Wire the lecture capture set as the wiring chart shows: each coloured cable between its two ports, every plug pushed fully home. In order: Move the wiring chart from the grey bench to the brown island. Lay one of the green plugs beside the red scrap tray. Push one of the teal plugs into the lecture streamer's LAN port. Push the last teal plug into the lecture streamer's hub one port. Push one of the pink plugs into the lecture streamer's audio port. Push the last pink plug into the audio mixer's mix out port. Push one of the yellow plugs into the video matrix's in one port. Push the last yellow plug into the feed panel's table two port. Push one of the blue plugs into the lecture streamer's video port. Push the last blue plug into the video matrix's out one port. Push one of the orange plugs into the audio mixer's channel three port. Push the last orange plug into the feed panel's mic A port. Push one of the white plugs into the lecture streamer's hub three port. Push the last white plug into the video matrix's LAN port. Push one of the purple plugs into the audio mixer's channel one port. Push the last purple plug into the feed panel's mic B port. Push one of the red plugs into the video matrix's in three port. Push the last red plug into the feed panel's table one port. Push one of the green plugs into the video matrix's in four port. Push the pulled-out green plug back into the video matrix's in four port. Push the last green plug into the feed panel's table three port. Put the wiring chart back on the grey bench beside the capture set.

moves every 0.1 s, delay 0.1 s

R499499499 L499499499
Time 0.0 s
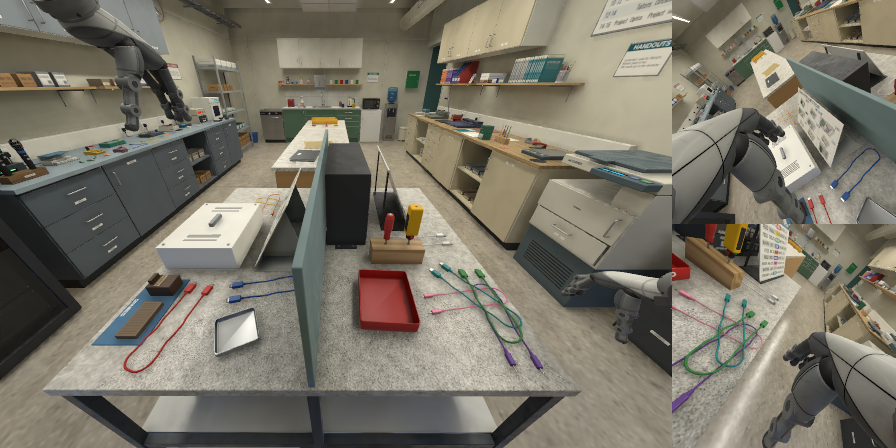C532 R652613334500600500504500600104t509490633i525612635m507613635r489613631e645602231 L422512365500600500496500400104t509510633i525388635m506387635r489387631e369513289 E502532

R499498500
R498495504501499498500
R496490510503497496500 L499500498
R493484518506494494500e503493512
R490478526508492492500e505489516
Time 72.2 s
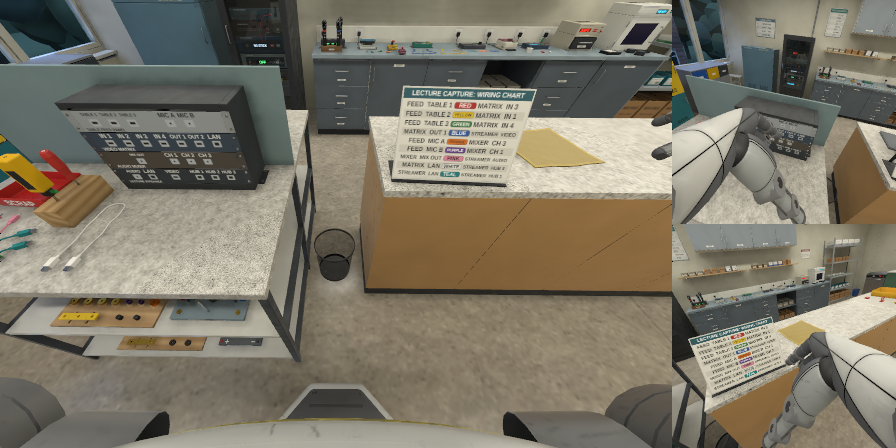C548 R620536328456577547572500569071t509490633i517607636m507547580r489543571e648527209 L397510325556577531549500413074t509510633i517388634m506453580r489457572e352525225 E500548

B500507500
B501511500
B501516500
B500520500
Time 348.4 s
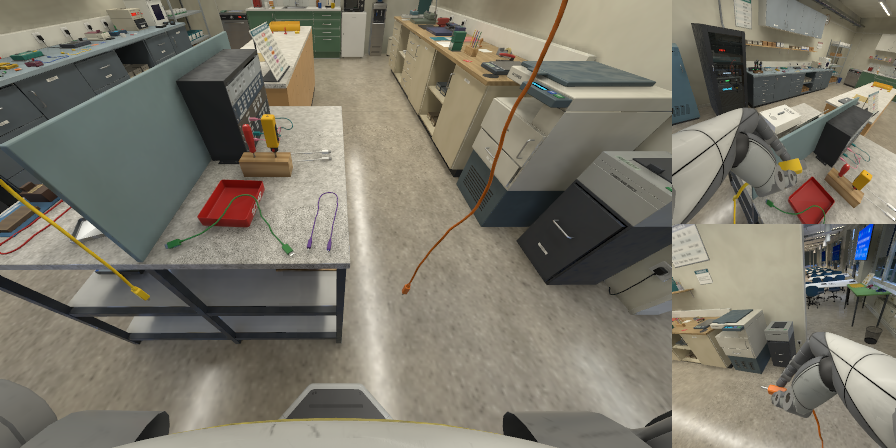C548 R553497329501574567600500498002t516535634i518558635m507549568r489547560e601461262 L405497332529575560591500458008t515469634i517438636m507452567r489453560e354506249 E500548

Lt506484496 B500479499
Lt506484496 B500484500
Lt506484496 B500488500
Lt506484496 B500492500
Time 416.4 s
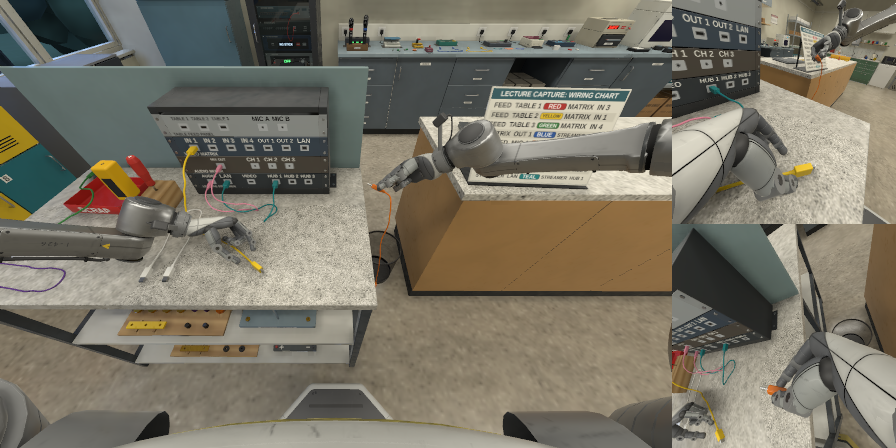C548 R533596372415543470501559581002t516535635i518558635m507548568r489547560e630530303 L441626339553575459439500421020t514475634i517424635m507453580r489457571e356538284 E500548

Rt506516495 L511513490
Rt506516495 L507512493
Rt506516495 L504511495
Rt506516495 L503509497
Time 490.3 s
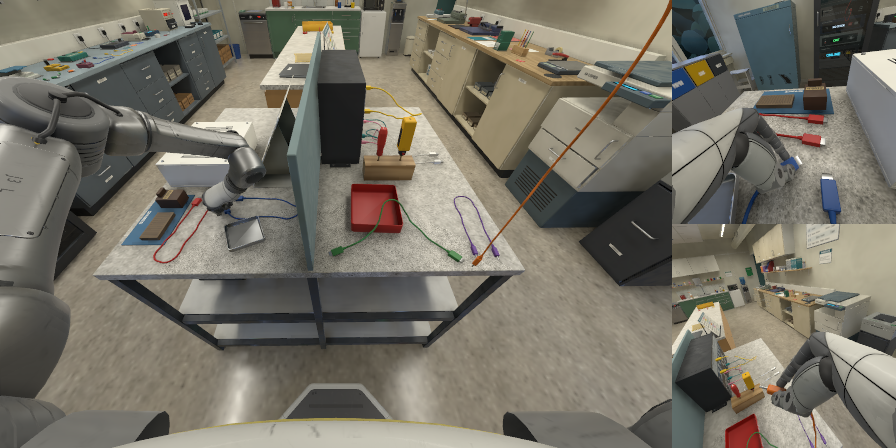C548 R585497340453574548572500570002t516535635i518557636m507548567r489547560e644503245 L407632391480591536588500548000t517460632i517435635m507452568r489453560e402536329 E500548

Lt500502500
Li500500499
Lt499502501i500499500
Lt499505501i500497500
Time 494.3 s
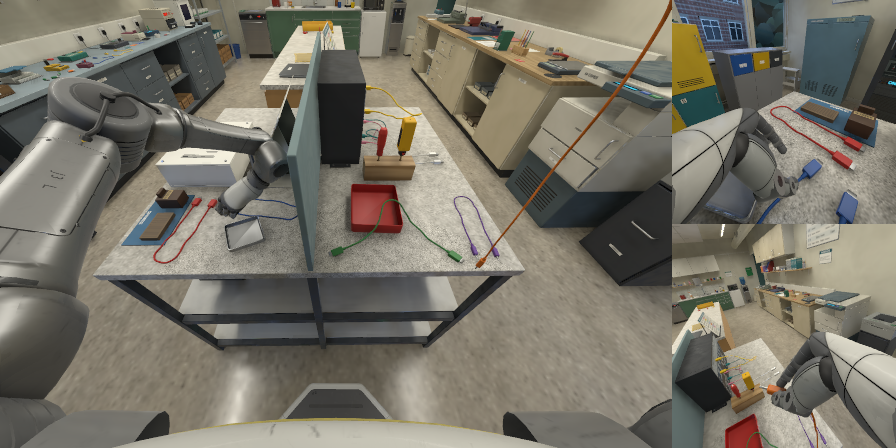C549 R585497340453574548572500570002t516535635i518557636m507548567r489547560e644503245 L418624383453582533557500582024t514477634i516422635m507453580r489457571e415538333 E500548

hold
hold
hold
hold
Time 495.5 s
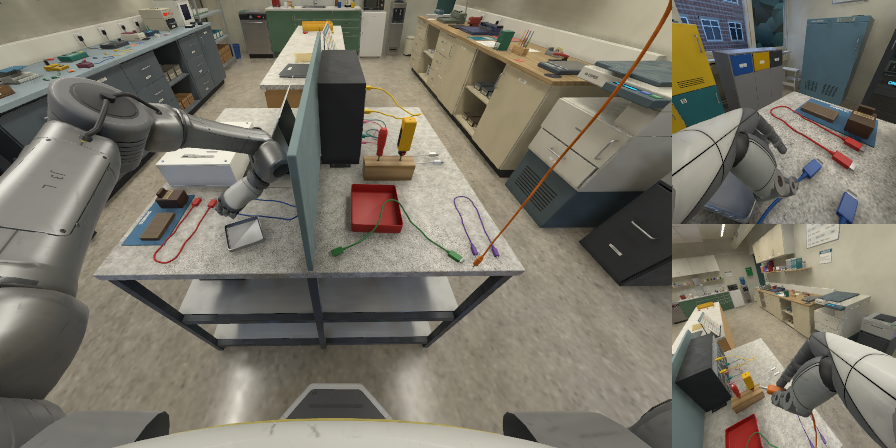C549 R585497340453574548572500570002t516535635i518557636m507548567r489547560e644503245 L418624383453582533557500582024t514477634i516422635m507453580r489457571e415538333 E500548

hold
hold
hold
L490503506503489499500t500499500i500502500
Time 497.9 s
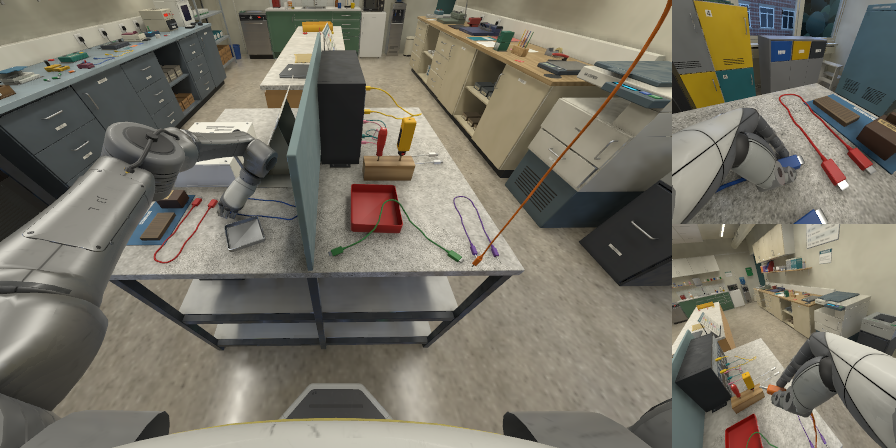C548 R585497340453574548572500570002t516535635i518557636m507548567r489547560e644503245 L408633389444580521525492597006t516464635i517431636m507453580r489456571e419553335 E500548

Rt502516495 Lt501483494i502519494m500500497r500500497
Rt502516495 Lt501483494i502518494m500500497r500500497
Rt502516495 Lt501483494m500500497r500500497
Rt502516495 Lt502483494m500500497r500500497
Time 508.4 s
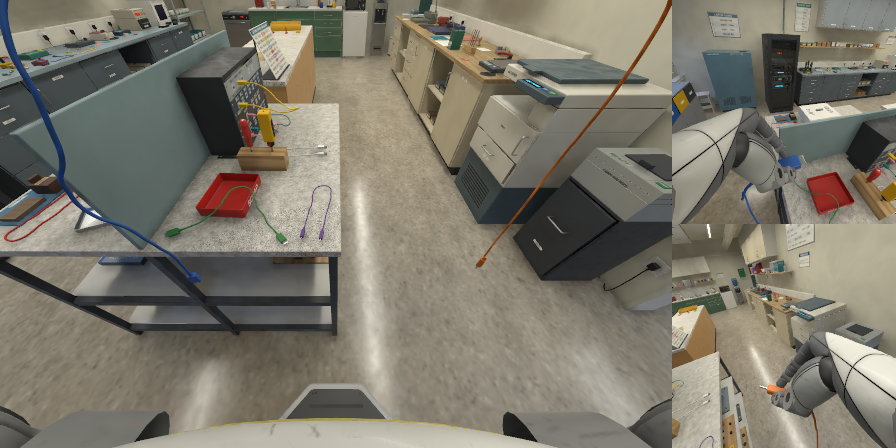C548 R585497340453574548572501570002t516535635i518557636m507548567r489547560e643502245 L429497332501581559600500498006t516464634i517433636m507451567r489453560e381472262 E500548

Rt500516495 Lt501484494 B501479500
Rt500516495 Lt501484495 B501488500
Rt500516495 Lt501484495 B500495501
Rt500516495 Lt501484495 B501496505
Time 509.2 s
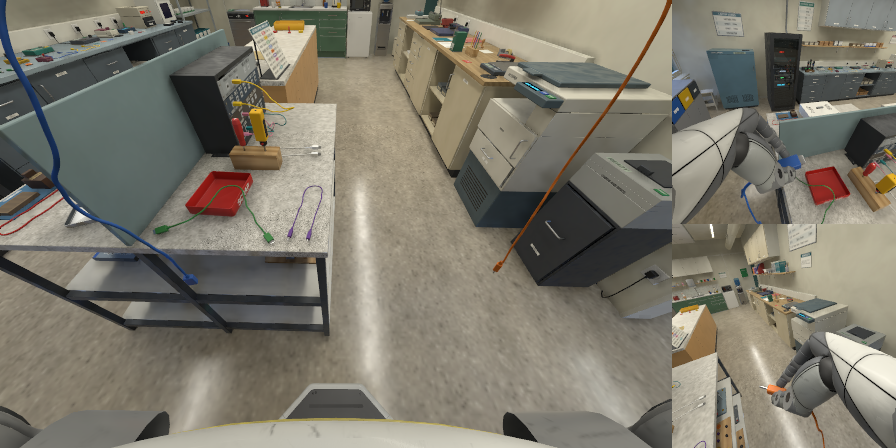C548 R585496340453574548572500570002t516535635i518557636m507548567r489547560e646503245 L429497332502581559600499498006t516464634i517433636m507451567r489453560e383472262 E500548

Rt500516495 Lt501484495 B504468539
Rt500516495 Lt501484495 B505463545
Rt500516495 Lt501484495 B505458552
Rt500516495 Lt501484495 B506453558
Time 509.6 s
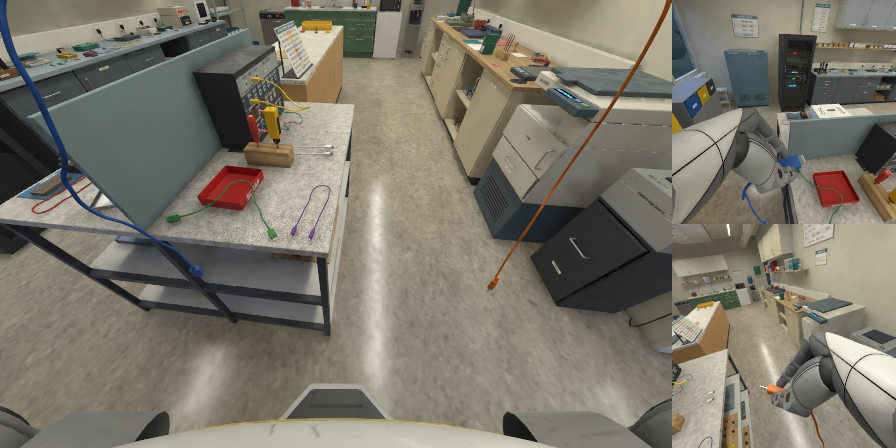C548 R585497340453574548572500570002t516535635i518557636m507548567r489547560e645503246 L429497332501581559600500498006t516464634i517433636m507451567r489453560e382472263 E500548

Rt500516495 Lt501484495 B507449563
Rt500516495 Lt501484495 B508446567
Rt500516495 Lt501484495 B509442572
Rt500516495 Lt501484495 B510438576
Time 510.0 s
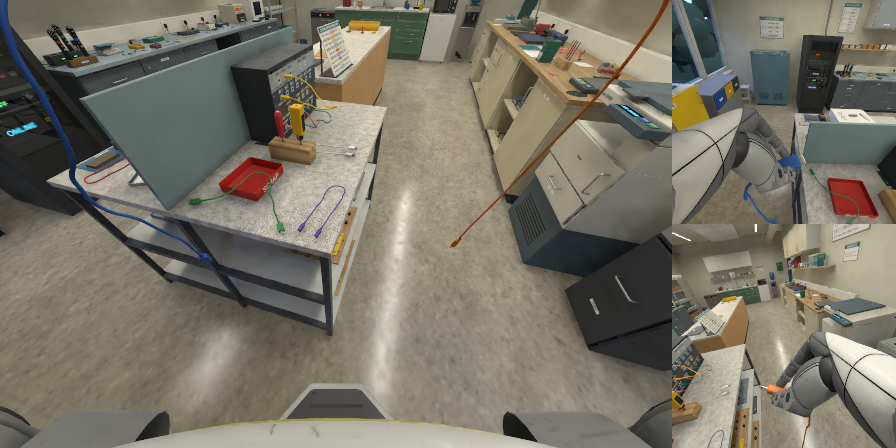C548 R585497341453574548572500570002t516535635i518557636m507548567r489547560e647503250 L429497332501581559600500498006t516464634i517433636m507451567r489453560e384472260 E500548

Rt500516495 Lt501484495 B511436579
Rt500516495 Lt501484495 B511434582
Rt500516495 Lt501484495 B511432585
Rt500516495 Lt501484495 B512430587
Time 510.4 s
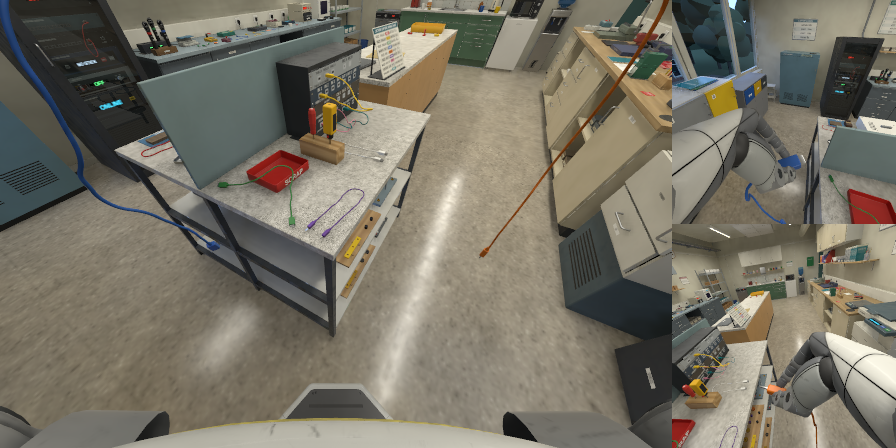C548 R585497341453574548572500570002t516535635i518557636m507548567r489547560e647503251 L429497333501581559600500498006t516464634i517433636m507451567r489453560e384472259 E500548

Rt500516495 Lt501484495 B512429588
Rt500516495 Lt501484495 B512429588
Rt500516495 Lt501484495 B512429588
Rt500516495 Lt501484495 B512429588
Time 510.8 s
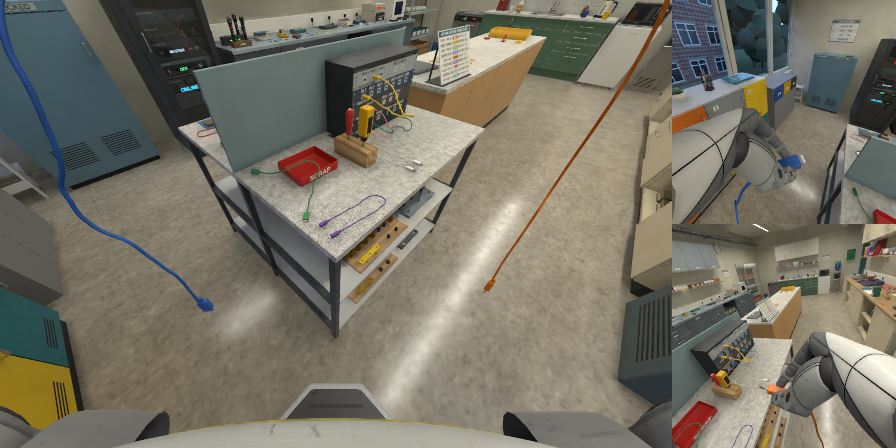C548 R585497341453574548572500570002t516535635i518557636m507548567r489547560e644503246 L429497333501581559600500498006t516464634i517433636m507451567r489453560e382472263 E500548

Rt500516495 Lt501484495 B512430587
Rt500516495 Lt501484495 B512431585
Rt500516495 Lt501484495 B511433583
Rt500516495 Lt501484495 B510435581
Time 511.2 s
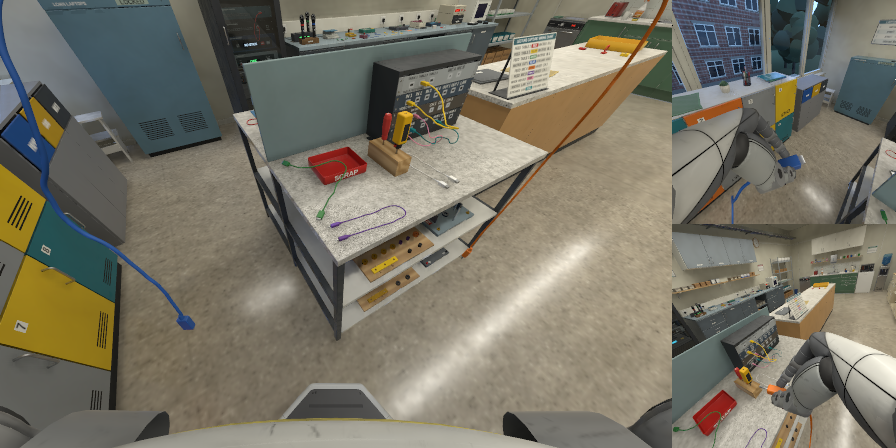C548 R585497341453574548572500570002t516535635i518557636m507548567r489547560e644503246 L429497333501581559600500498006t516464634i517433636m507451567r489453560e382472263 E500548

Rt500516495 Lt501484495 B510437577
Rt500516495 Lt501484495 B509441573
Rt500516495 Lt501481494i502518494m500501500r500501501 B508445568
Rt500516495 Lt501481494 B508448564
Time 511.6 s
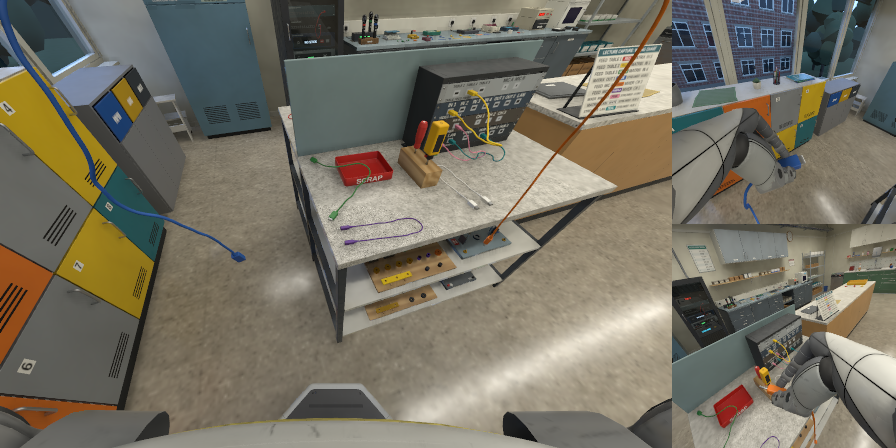C548 R585497341453574548572500570002t516535635i518557636m507548567r489547560e646502249 L429497332501581559600500498006t516464634i517433636m507451567r489453560e383472260 E500548

Rt500516495 Lt501484495i502515495 B507452559
Rt500516495 Lt501484495 B506457553
Rt500516495 Lt501484495 B505462547
Rt500516495 Lt501484495 B504467541
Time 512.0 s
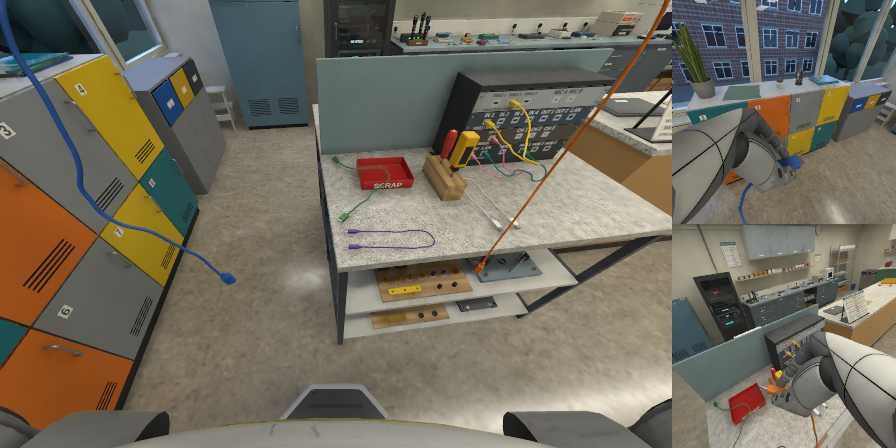C548 R585497340453574548572500570002t516535635i518557636m507548567r489547560e644502245 L429497332501581559600500498005t516464634i517433636m507452567r489454560e381472262 E500548

Rt500516495 Lt501484495 B503472534
Rt500516495 Lt501484495 B503478527
Rt500516495 Lt501484495 B502484520
Rt500516495 Lt501484495 B501489514
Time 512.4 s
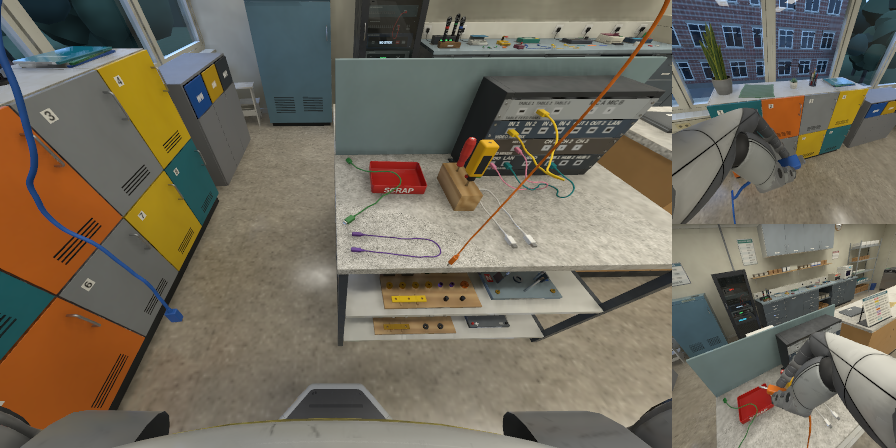C548 R585497340453574548572500570002t516535635i518557636m507548567r489547560e644502246 L429497332501581559600500498005t516464634i517433636m507452567r489454560e381472262 E500548

Rt500516495 Lt501484495
Rt500516495 Lt501484495 B500497502
Rt500516495 Lt501484495 B501495500
Rt500516495 Lt501484495 B501490500
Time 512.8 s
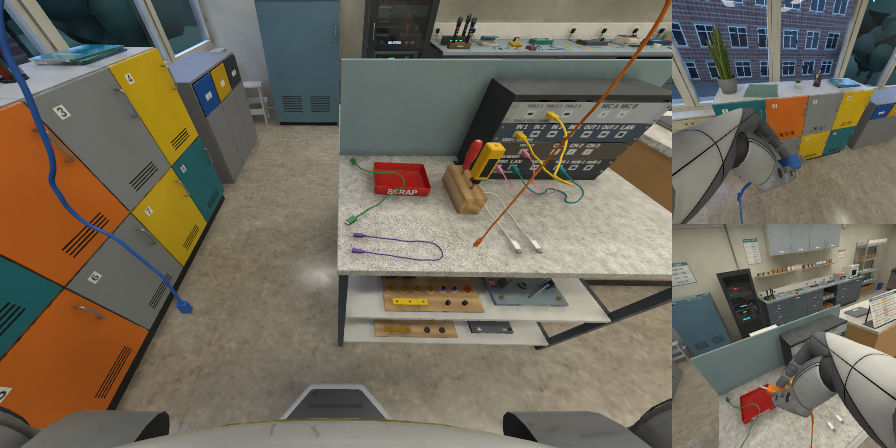C548 R585497340453574548572500570002t516535635i518557636m507548567r489547560e644502245 L429497332501581559600500498005t516464634i517433636m507452567r489454560e381472262 E500548

Rt500516495 Lt501484495 B501485499
Rt500516495 Lt500484495 B502480500
Rt500516495 Lt500484495 B503475500
Rt500516495 Lt500484495 B503471500
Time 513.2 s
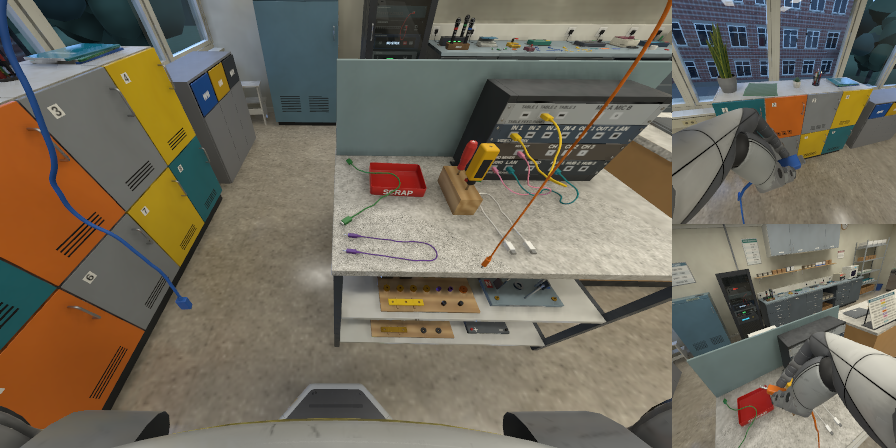C548 R585497340453574548572500570002t516535635i518557636m507548567r489547560e645503245 L429497332502581559600499498005t516464634i517433636m507452567r489454560e382472262 E500548

Rt500516495 Lt500484495 B503467500
Rt500516495 Lt500484495 B503462500
Rt500516495 Lt500484495 B504458500
Rt500516495 Lt500484495 B504454500
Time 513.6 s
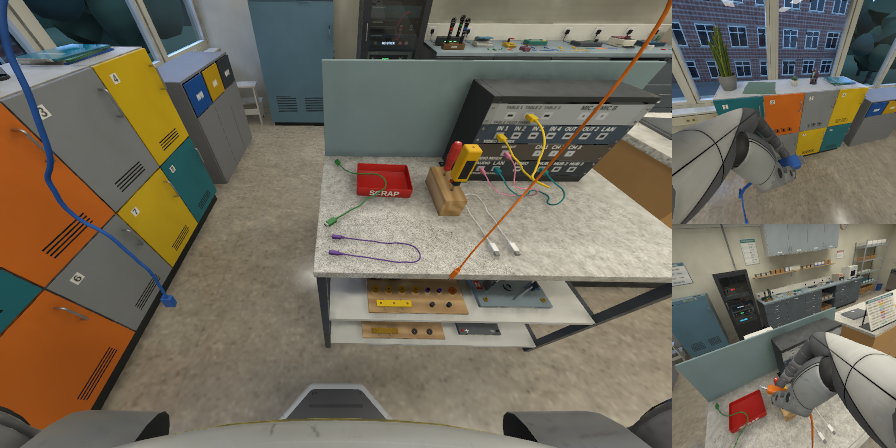C548 R585497340453574548572500570002t516535635i518557636m507548567r489547560e645503245 L429497332502581559600499498005t516464634i517433636m507452567r489454560e383472262 E500548

Rt500516495 Lt500484495 B505450499
Rt500516495 Lt500484495 B505447499
Rt499516495 Lt500484495 B506443500
Rt499516495 Lt500484495 B506440500
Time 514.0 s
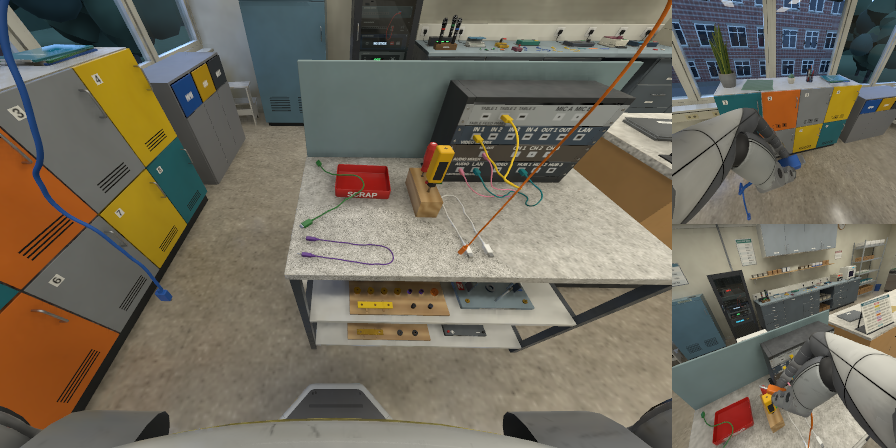C548 R585497340453574548572500570002t516535635i518557636m507548567r489547560e648503246 L429497332501581559600500498005t516464634i517433636m507452567r489454560e385472263 E500548

Rt499516495 Lt500484495 B506437500
Rt499516495 Lt500484495 B506435500
Rt499516495 Lt500484495 B506432500
Rt499516495 Lt500484495 B506431500
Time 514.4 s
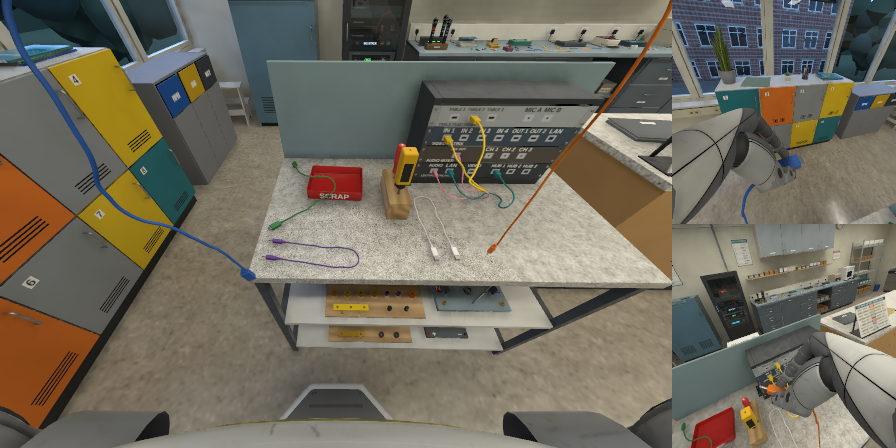C548 R585497340453574548572500570002t516535635i518557636m507548567r489547560e645503245 L429497332501581559600500498005t516464634i517433636m507452567r489454560e382472262 E500548

Rt499516495 Lt500484495 B507429500
Rt499516495 Lt500484495 B507427499
Rt499516495 Lt500484495 B507426499
Rt499516495 Lt500484495 B507425500
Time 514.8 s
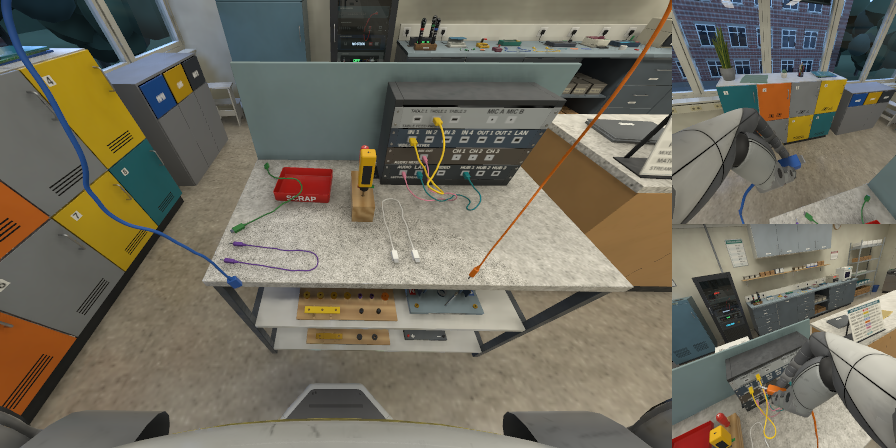C548 R585497340453574548572500570002t516535635i518557636m507548567r489547560e645503245 L429497332501581559600500498005t516464634i517433636m507452567r489454560e382472262 E500548

Rt499516495 Lt500484495 B508424500
Rt499516495 Lt500484495 B507424500
Rt499516495 Lt500484495 B507425500
Rt499516495 Lt500484495 B507424500
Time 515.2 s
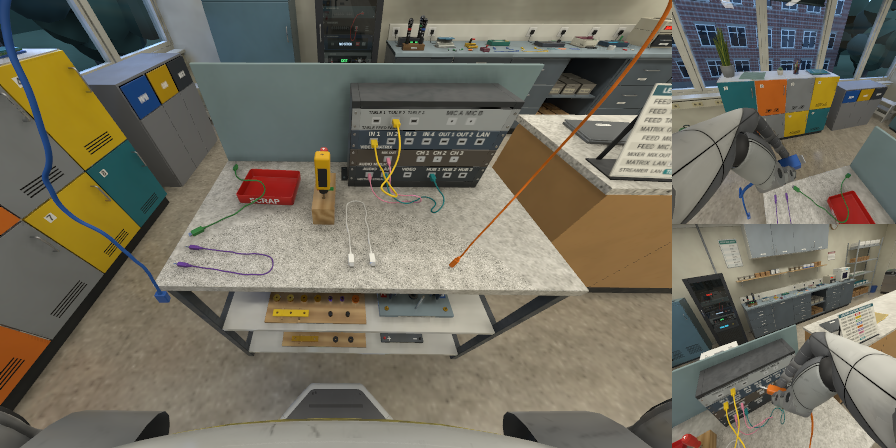C548 R585497340453574548572500570002t516535635i518557636m507548567r489547560e644503245 L429497332501581559600500498005t516464634i517433636m507452567r489454560e382472262 E500548

Rt499516495 Lt500484495 B507424500
Rt499516495 Lt500484495 B507426500
Rt499516495 Lt500484495 B507428499
Rt499516495 Lt500484495 B507429499
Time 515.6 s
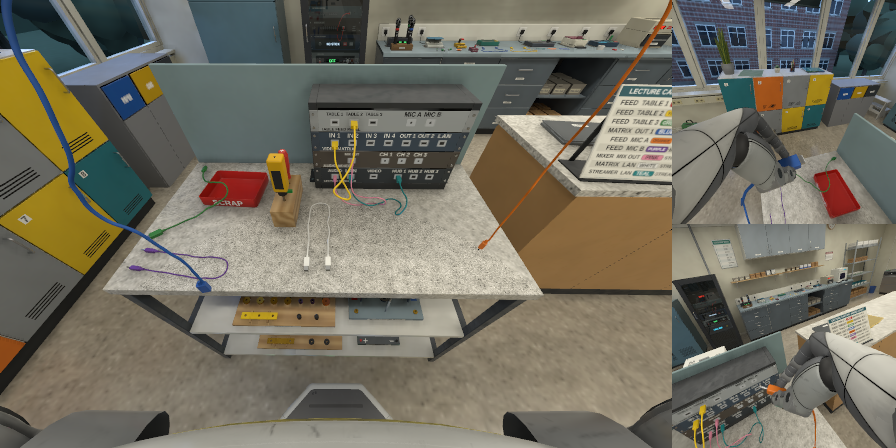C548 R585497340453574548572500570002t516535635i518557636m507548567r489547560e644503245 L429497332501581559600500498005t516464634i517433636m507452567r489454560e382472262 E500548

Rt499516495 Lt500484495 B507431500
Rt499516495 Lt500484495 B507433500
Rt499516495 Lt500484494 B506436500
Rt499516495 Lt500484494 B505438500
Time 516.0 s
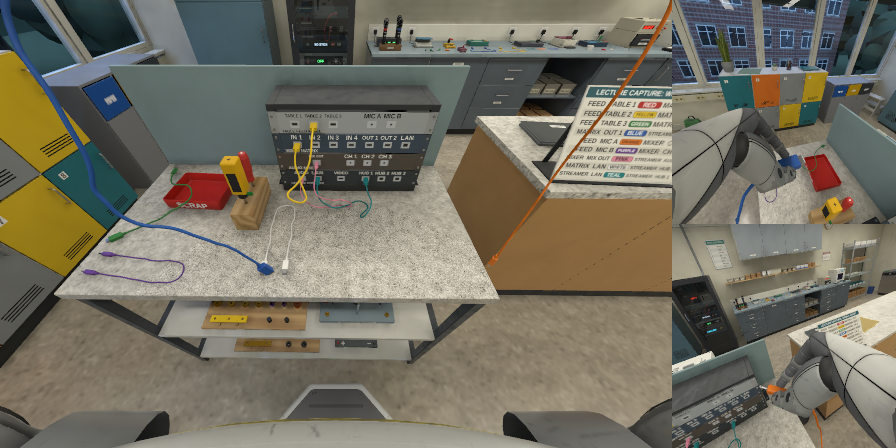C548 R585497340453574548572500570002t516535635i518557636m507548567r489547560e647503246 L429497332501581559600500498005t516464634i517433636m507452567r489454560e385472262 E500548

Rt499516495 Lt499484495 B505441500
Rt499516495 Lt499484495 B505444500
Rt499516495 Lt499484495 B505447500
Rt499516495 Lt499484495 B505451500
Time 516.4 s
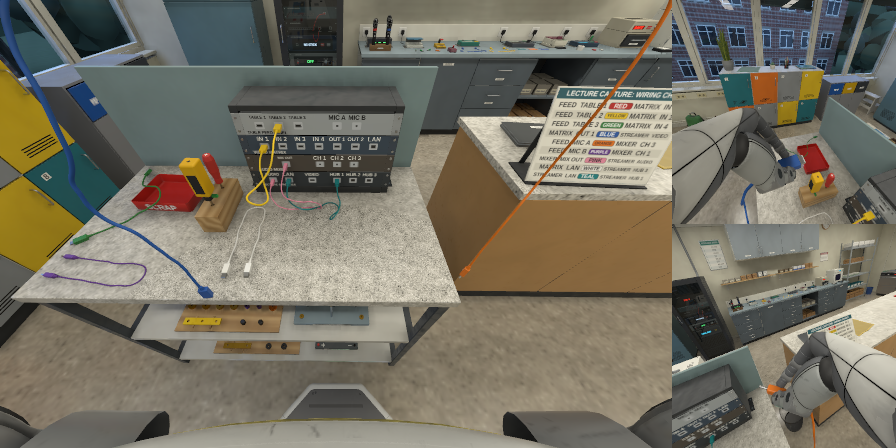C548 R585497340453574548572500570002t516535635i518557636m507548567r489547560e644503245 L429497332501581559600500498005t516464634i517433636m507452567r489454560e381472262 E500548

Rt499516495 Lt499484495 B505455500
Rt499516495 Lt499484495 B504459500
Rt499516495 Lt499484495 B503464499
Rt499516495 Lt499484495 B503468499
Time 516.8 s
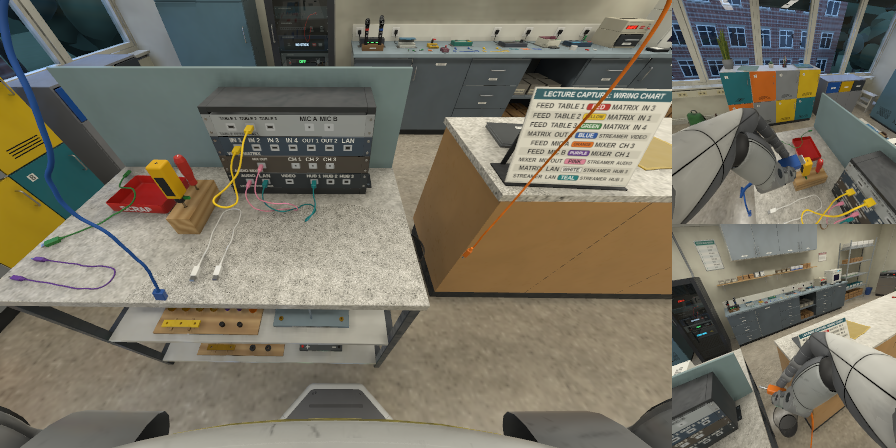C548 R585497340453574548572500570002t516535635i518557636m507548567r489547560e644502245 L429497332501581559600500498005t516464634i517433636m507452567r489454560e381472262 E500548

Rt499516495 Lt499484495 B503472500
Rt499516495 Lt499484495 B502477500
Rt499516495 Lt499484495 B502482500
Rt499516495 Lt499484495 B501486500
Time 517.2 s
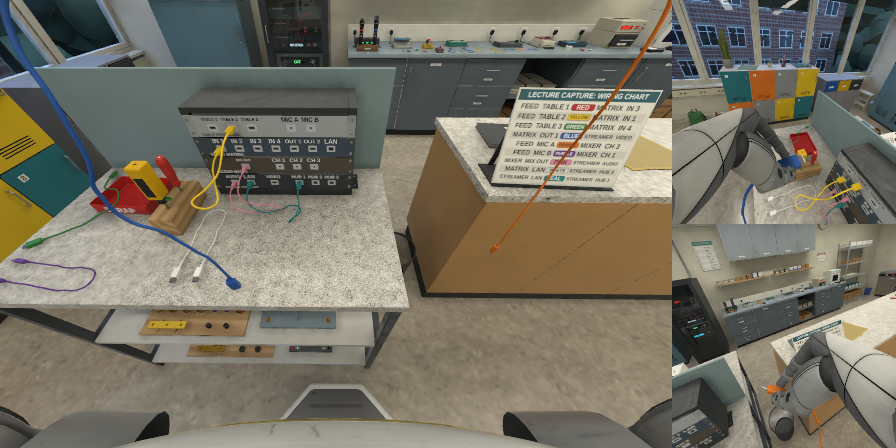C548 R585497340453574548572500570002t516535635i518557636m507548567r489547560e644502245 L429497332501581559600500498005t516464634i517433636m507452567r489454560e381472262 E500548

Rt499516495 Lt499484495 B501491500
Rt499516495 Lt499484495 B500496500
Rt499516495 Lt499484495
Rt499516495 Lt499484495
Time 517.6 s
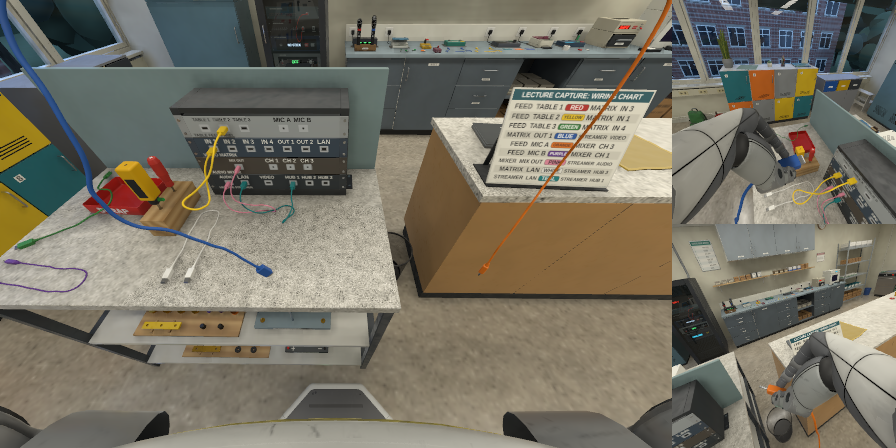C548 R585497340453574548572500570002t516535635i518557636m507548567r489547560e644502245 L429497332501581559600500498005t516464634i517433636m507452567r489454560e381472262 E500548

Rt499516495 Lt499484495
Rt499516495 Lt499484495
Rt499516495 Lt499484495
Rt499516495 Lt499484495
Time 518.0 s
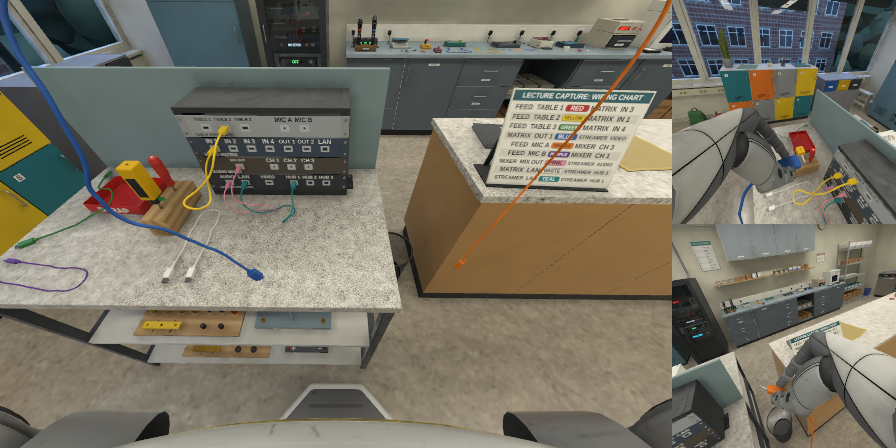C548 R585497340453574548572500570002t516535635i518557636m507548567r489547560e644503245 L429497332501581559600500498005t516464634i517433636m507452567r489454560e382472262 E500548

Rt499516495 Lt499484495
Rt499516495 Lt499484494
Rt499516495 Lt499484494
Rt499516495 Lt499484495
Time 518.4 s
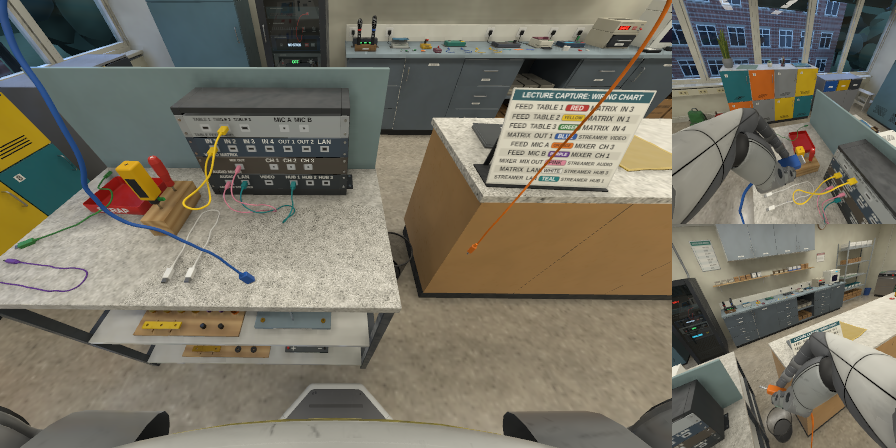C548 R585497340453574548572500570002t516535635i518557636m507548567r489547560e644503245 L429497332501581559600500498005t516464634i517433636m507452567r489454560e382472262 E500548

Rt499516495 Lt499484495
Rt499516495 Lt499484495
Rt499516495 Lt499484495
Rt499516495 Lt499484495
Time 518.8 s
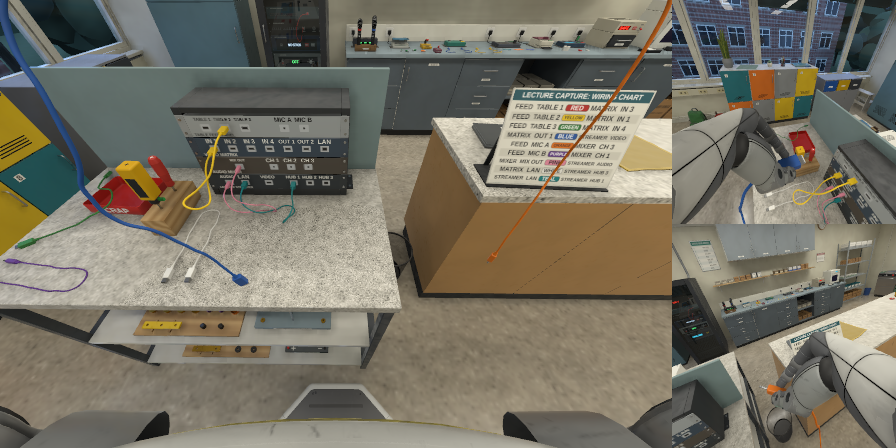C548 R585497340453574548572500570002t516535635i518557636m507548567r489547560e644503245 L429497332501581559600500498005t516464634i517433636m507452567r489454560e382472262 E500548

Rt499516495 Lt499484495
Rt499516495 Lt499484495
Rt499516495 Lt499484495
Rt499516495 Lt499484495
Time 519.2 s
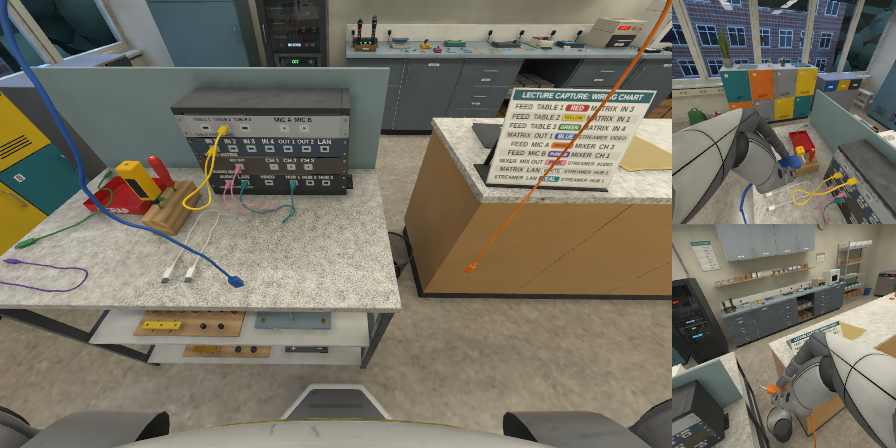C548 R585497340453574548572500570002t516535635i518557636m507548567r489547560e644503245 L429497332501581559600500498005t516464634i517433636m507452567r489454560e382472262 E500548

Rt499516495 Lt498484495
Rt499516495 Lt498484495
Rt499516495 Lt498484495
Rt499516495 Lt498484495
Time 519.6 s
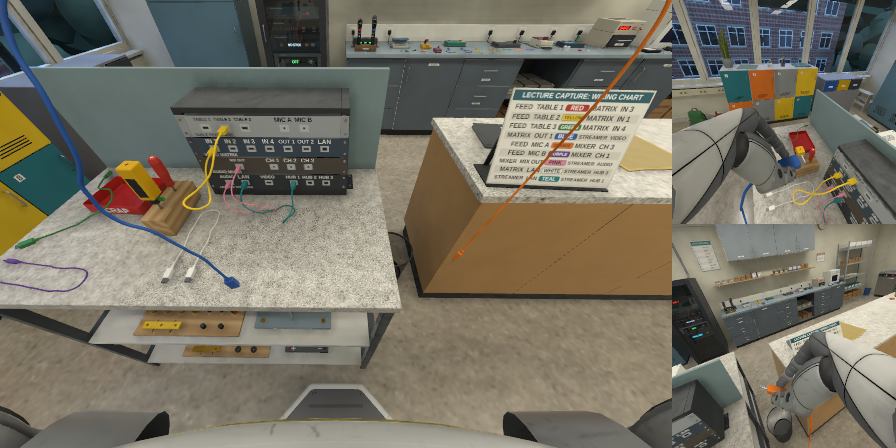C548 R585497340453574548572500570002t516535635i518557636m507548567r489547560e644503245 L429497332501581559600500498005t516464634i517433636m507452567r489454560e382472262 E500548

Rt499516495 Lt498484495
Rt499516495 Lt498484495
Rt499516495 Lt498484495
Rt499516495 Lt498484495
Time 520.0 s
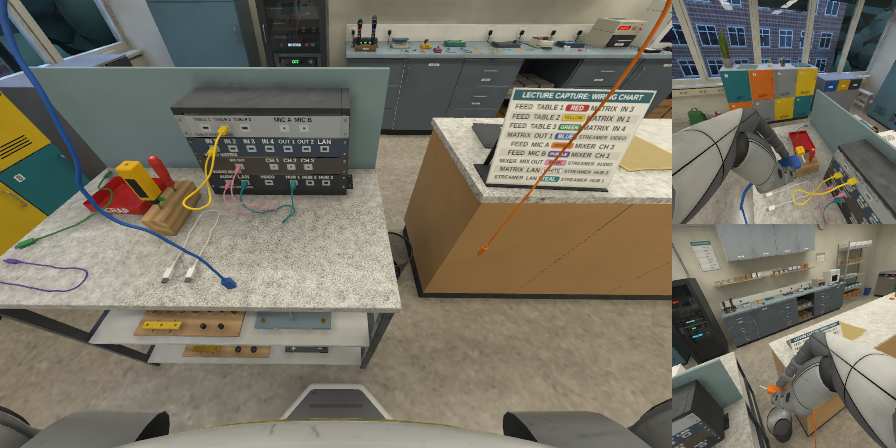C548 R585497340453574548572500570002t516535635i518557636m507548567r489547560e644503245 L429497332501581559600500498005t516464634i517433636m507452567r489454560e382472262 E500548

Rt499516495 Lt498484495
Rt499516495 Lt498484495
Rt499516495 Lt498484494
Rt499516495 Lt498484494
